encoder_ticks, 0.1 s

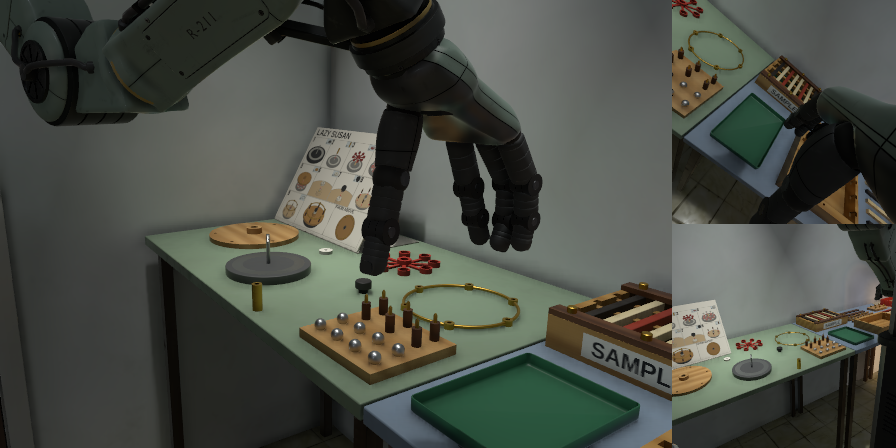R joints 79 50 62 37 -101 -68, 333 -633 254, 0 0 -100, 100 0 0, 115, tips 19 -13 148, 27 125 149, 5 126 150, -16 126 145. Torso joints 671. Base. Camera -20 -947 380, 60 77 -23, 79 -62 1
2943,2613,2757,2468,899,1277,115,19,-13,148,27,125,149,5,126,150,-16,126,145,671,0,0,2048

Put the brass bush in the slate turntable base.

2943,2615,2764,2469,893,1282,115,19,-13,148,27,125,149,5,126,150,-16,126,145,646,0,0,2048
